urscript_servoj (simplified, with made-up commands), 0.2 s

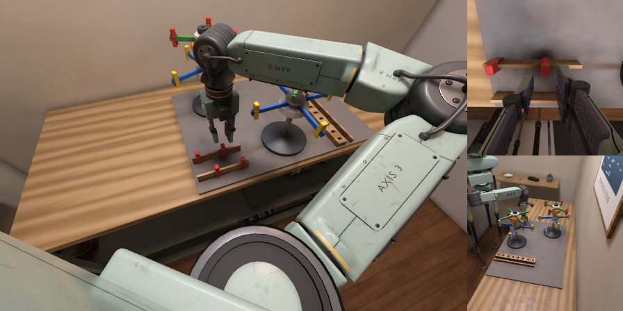R joints 37 109 -80 121 -68 88 46, 577 181 116, 0 0 -100, 64 -77 0, 28. Torso joints 597. Base. Camera 225 24 537, 56 19 -81, 33 -95 0
servoj([0.6495, 1.9085, -1.3944, 2.1156, -1.1911, 1.5375, 0.8022])
rq_move(195)
set_torso([0.597])
set_base([0.000, 0.000, 0.0000])

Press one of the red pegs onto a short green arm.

servoj([0.6425, 1.8897, -1.4338, 2.1258, -1.2271, 1.5130, 0.8072])
